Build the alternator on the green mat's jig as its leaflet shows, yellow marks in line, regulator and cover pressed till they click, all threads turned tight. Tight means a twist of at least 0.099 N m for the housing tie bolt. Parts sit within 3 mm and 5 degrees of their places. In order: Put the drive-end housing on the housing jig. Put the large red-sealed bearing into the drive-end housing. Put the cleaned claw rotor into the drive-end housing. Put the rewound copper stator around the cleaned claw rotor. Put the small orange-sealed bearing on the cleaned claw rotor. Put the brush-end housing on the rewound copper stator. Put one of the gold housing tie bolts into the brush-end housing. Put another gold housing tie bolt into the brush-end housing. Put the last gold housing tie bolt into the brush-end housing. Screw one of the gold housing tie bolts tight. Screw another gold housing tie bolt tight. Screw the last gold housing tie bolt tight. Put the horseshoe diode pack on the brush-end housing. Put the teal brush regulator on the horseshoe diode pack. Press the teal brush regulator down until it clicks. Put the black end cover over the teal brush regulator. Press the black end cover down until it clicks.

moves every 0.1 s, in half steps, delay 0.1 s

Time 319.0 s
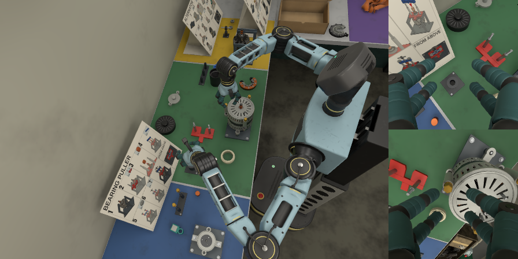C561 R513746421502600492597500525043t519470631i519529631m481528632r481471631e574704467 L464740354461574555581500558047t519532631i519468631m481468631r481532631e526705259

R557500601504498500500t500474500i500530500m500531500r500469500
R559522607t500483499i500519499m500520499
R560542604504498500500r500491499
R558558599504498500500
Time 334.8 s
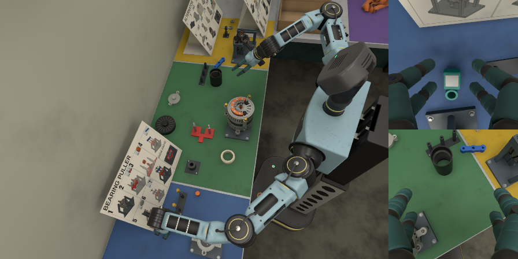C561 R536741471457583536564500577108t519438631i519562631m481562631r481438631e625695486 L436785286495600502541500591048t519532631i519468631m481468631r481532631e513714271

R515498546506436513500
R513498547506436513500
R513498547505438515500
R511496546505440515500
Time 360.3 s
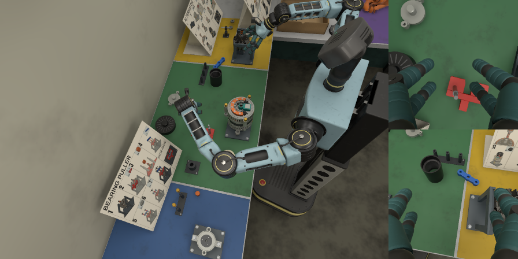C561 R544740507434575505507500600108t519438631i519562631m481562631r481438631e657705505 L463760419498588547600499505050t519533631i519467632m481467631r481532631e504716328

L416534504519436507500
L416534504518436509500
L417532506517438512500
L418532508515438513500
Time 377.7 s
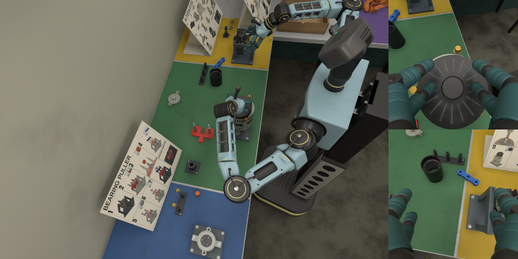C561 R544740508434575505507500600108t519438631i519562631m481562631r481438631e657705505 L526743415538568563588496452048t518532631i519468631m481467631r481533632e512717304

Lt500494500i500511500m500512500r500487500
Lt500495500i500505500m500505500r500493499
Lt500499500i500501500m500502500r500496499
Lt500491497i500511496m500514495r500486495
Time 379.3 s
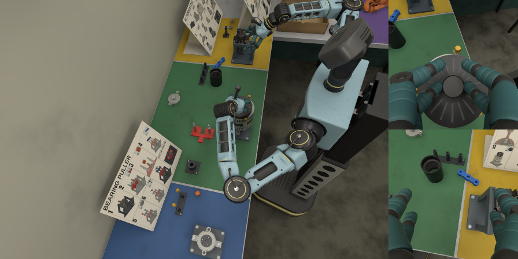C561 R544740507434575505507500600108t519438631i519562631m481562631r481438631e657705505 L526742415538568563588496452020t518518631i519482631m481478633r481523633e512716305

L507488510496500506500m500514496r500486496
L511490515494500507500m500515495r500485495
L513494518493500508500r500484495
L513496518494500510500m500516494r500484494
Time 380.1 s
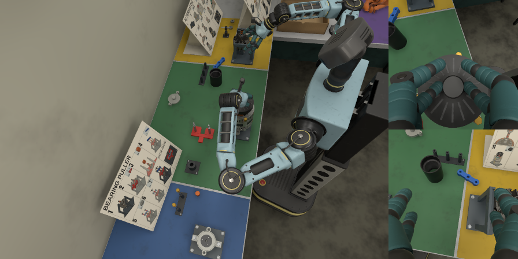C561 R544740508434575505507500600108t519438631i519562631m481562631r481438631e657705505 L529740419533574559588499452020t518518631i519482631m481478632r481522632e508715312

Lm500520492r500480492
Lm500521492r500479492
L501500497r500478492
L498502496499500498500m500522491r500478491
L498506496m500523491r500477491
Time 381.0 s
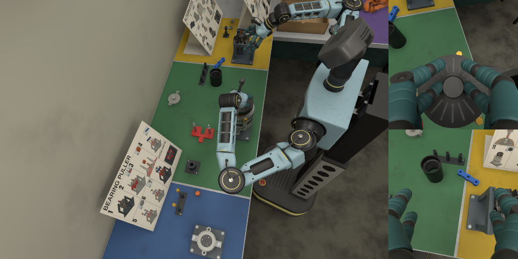C561 R544740508434575505507500600108t519438631i519562631m481562631r481438631e657705505 L528741419533574558588499452020t518518631i519482631m481478632r481522632e508716312

L501512497m500526489e501500497
L502512499m500527489r500473488e500498500
L501510497m500527488r500472488
L501512497m500528488r500471487
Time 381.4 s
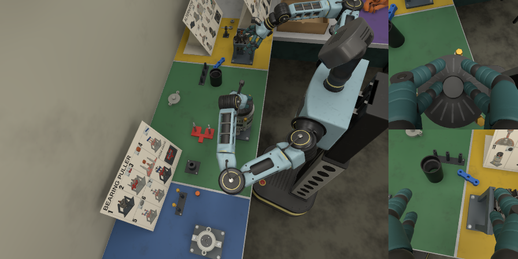C561 R544740508434575505507500600108t519438631i519562631m481562631r481438631e657705505 L528744419533574558587499451020t518518631i519482631m481478632r481522632e509716312

L501512497m500529487
L502512499r500470487
L502512499m500530486r500470486
L501510497r500469486
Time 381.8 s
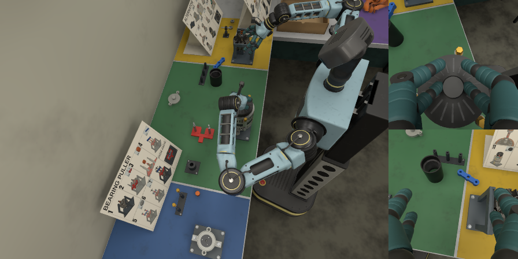C561 R544740508434575505507500600108t519438631i519562631m481562631r481438631e657705505 L528746419533574558587499451020t518518631i519482631m481478632r481522632e509717311

L501508497m500531486r500468485
L501500497m500532485
Lr500467484
Lm500533484
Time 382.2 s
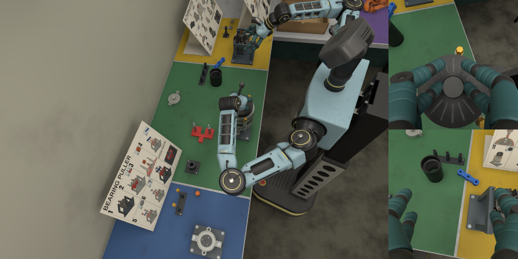C561 R544740508434575505507500600108t519438631i519562631m481562631r481438631e657705505 L528746419533574558587500451020t518518631i519482631m481479632r481522632e509717311

Lr500466483
Lm500534484r500465483
Lm500534483r500465482
Lm500535483r500464482
L501504497m500536482r500463481
L501508497
L501512497m500537481r500462480
L501516497
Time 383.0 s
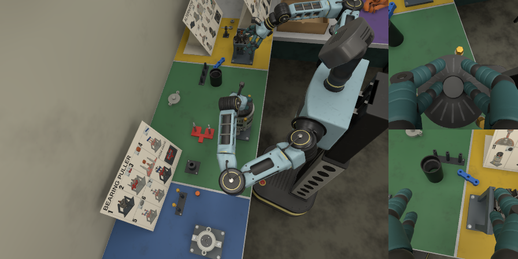C561 R544740508434575505507500600108t519438631i519562631m481562631r481438631e657705505 L528746419533574558587500451020t518518631i519482631m481479632r481522632e509717311

L501520497m500538480r500461479
L501524497
L501528497m500539479r500460478
L499500498
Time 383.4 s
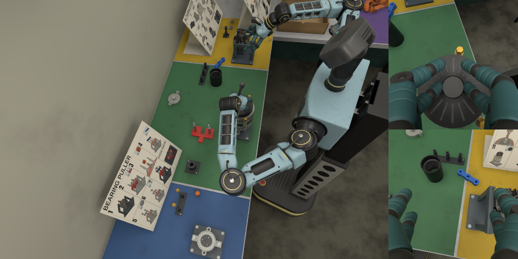C561 R544740508434575505507500600108t519438631i519562631m481562631r481438631e656705505 L529747419533574559587500451020t518518631i519482631m481478632r481521632e509717311

Lm500540478
hold
hold
hold
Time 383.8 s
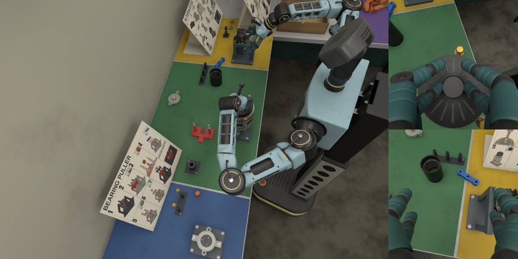C561 R544740508434575505507500600108t519438631i519562631m481562631r481438631e656705505 L528747419533574558587499451020t518518631i519482631m481479632r481522632e509717312

hold
L500500496t500512500i500488500m500529484r500471484
Lt500514500i500486500m500525486r500474486
Lm500523487r500476487
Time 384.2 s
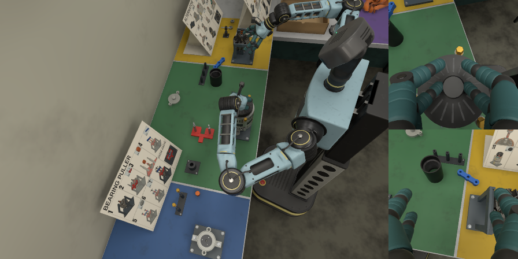C561 R544740508434575505507500600108t519438631i519562631m481562631r481438631e657705505 L528747419533574558587499451024t518520631i519480632m481479632r481522632e509717312

Lm500521488r500478488
Lm500520490r500480490
L500498496500498500500m500518492r500481491
Lm500517493r500483492
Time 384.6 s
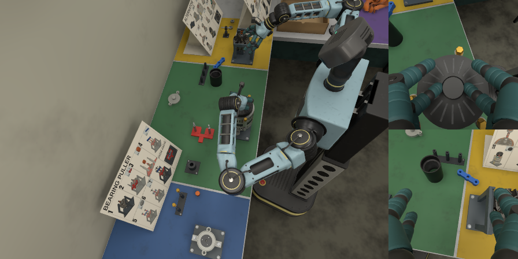C561 R544740508434575505507500600108t519438631i519562631m481562631r481438631e657705505 L529747420533574558587499451047t518532631i519468631m481478629r481522629e509717311

Lm500515494r500485493
L499494494m500513494r500487494
L499492494m500511495r500488495
Lm500510496r500490496
L499492494m500508497r500491497
Lm500507498r500493498
Lm500505499r500495499
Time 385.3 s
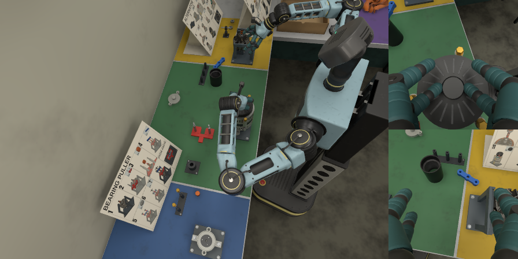C561 R544740508434575505507500600108t519438631i519562631m481562631r481438631e657705505 L529747420533574558588499452047t518532631i519468631m481477629r481522629e509717311

Lm500504500r500497500
Lm500502500r500498500
L501500497m500501500r500499500
Lm500499500r500501501
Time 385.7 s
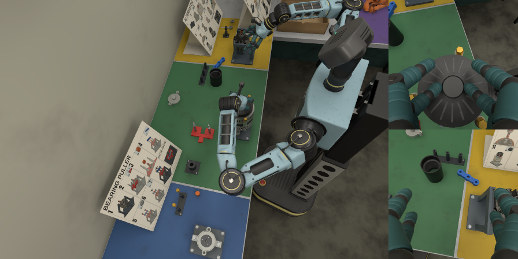C561 R544740508434575505507500600108t519438631i519562631m481562631r481438631e657705505 L528746419533574558588499452047t518532631i519468631m481476630r481523629e509717311

Lm500498501r500503501
Lm500496501r500504501
Lm500494501r500506501
Lt500502500i500498500m500492501r500508501
hold
Lt500502500
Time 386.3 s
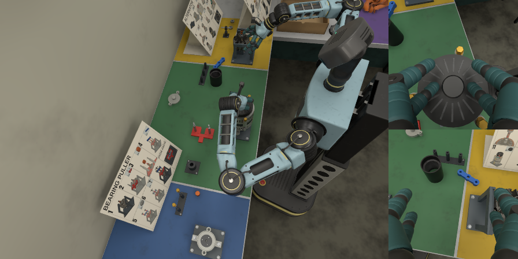C561 R544740507434575505507500600108t519438631i519562631m481562631r481438631e657705505 L528746419533574558588499452048t518532631i519468631m481470631r481530631e509717311

hold
hold
L493468481t500502500i500498500m500498500r500502500
L482440462t500504500i500495500m500495500r500505500
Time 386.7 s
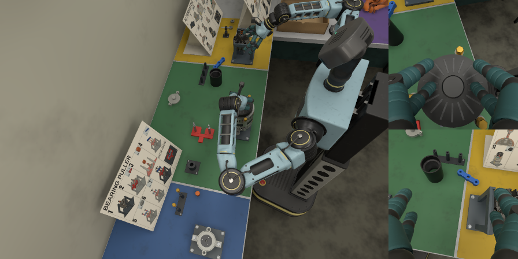C561 R544740508434575505507500600108t519438631i519562631m481562631r481438631e657705505 L528746419533574558588499452051t518534631i519467631m481467631r481533631e509717311

L465430435
L455436413
L445446398
L441450389
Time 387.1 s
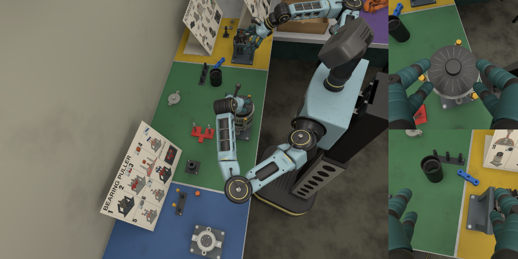C561 R544740508434575505507500600108t519438631i519562631m481562631r481438631e657705505 L522735408532574559588500452059t518537631i519462631m481463631r481538631e512713303

L437452386
L440456391
L460468424
L481484460
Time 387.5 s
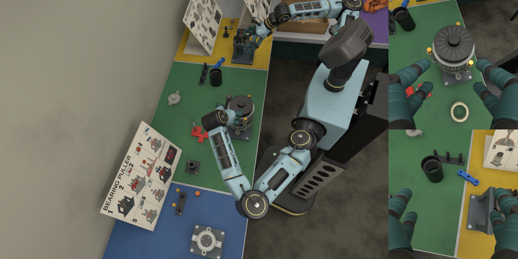C561 R544740507434575505507500600108t519438631i519562631m481562631r481438631e657705505 L512727389532574559588500452060t518538631i519462631m481462631r481538631e522707290

hold
hold
hold
hold
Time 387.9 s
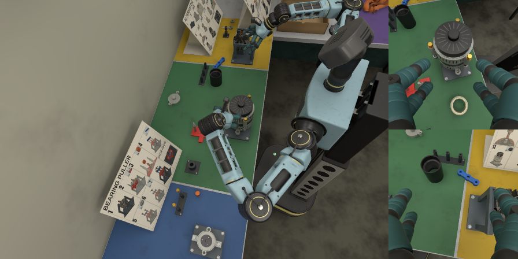C561 R544740508434575505507500600108t519438631i519562631m481562631r481438631e657705505 L510726387533574558588499452060t518538631i519462631m481462631r481538631e525706288

hold
hold
hold
hold
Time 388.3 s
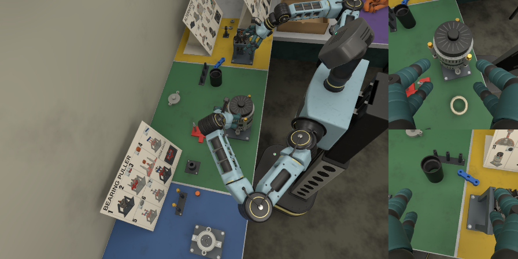C561 R544740507434575505507500600108t519438631i519562631m481562631r481438631e657705505 L510726386533574558588499452060t518538631i519462631m481462631r481538631e525706288

hold
hold
hold
hold
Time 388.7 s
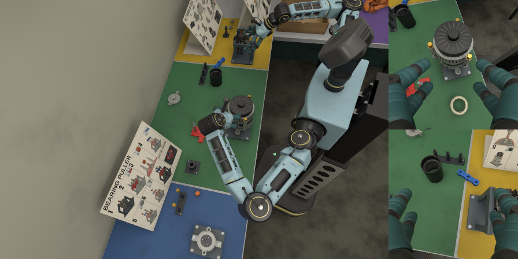C561 R544740507434575505507500600108t519438631i519562631m481562631r481438631e657705505 L510726386533574558588499452060t518538631i519462631m481462631r481538631e525706288

done
